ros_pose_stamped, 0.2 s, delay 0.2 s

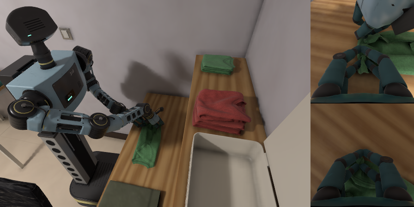R 528 152 26, 40 26 -88, 54 -84 0, 0, tips 19 -2 131, 19 7 132, -19 2 131, -19 -14 130. L 427 157 30, 83 7 -56, 9 -100 0, 0, tips 18 3 132, 19 -6 134, -19 -5 131, -19 13 130. Base. Camera 661 -608 921, -15 72 -67, 99 16 -5
right_pose: {position: {x: 0.5283, y: 0.1518, z: 0.0256}, orientation: {x: -0.929, y: -0.275, z: -0.238, w: 0.070}}
right_gripper: {position: 0.0000}
right_thumb: {thumb_x: 0.0187, thumb_y: -0.0023, thumb_z: 0.1311}
right_index: {index_x: 0.0186, index_y: 0.0069, index_z: 0.1324}
right_middle: {middle_x: -0.0186, middle_y: 0.0017, middle_z: 0.1305}
right_ring: {ring_x: -0.0186, ring_y: -0.0142, ring_z: 0.1299}
left_pose: {position: {x: 0.4273, y: 0.1568, z: 0.0302}, orientation: {x: -0.882, y: -0.039, z: -0.469, w: 0.020}}
left_gripper: {position: 0.0000}
left_thumb: {thumb_x: 0.0183, thumb_y: 0.0027, thumb_z: 0.1318}
left_index: {index_x: 0.0186, index_y: -0.0062, index_z: 0.1336}
left_middle: {middle_x: -0.0186, middle_y: -0.0046, middle_z: 0.1306}
left_ring: {ring_x: -0.0186, ring_y: 0.0131, ring_z: 0.1297}
base: {forward: 0.0000, left: 0.0000, turn_left: 0.000}

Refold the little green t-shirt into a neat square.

right_pose: {position: {x: 0.5293, y: 0.1476, z: 0.0426}, orientation: {x: -0.929, y: -0.275, z: -0.239, w: 0.069}}
right_thumb: {thumb_x: 0.0187, thumb_y: 0.0245, thumb_z: 0.1129}
right_index: {index_x: 0.0186, index_y: -0.0327, index_z: 0.1007}
right_middle: {middle_x: -0.0186, middle_y: -0.0330, middle_z: 0.1017}
right_ring: {ring_x: -0.0186, ring_y: 0.0220, ring_z: 0.1062}
left_pose: {position: {x: 0.4276, y: 0.1524, z: 0.0467}, orientation: {x: -0.883, y: -0.039, z: -0.468, w: 0.020}}
left_thumb: {thumb_x: 0.0183, thumb_y: -0.0257, thumb_z: 0.1122}
left_index: {index_x: 0.0186, index_y: 0.0368, index_z: 0.0986}
left_middle: {middle_x: -0.0186, middle_y: 0.0303, middle_z: 0.1026}
left_ring: {ring_x: -0.0186, ring_y: -0.0219, ring_z: 0.1069}
base: {forward: 0.0000, left: 0.0001, turn_left: 0.001}
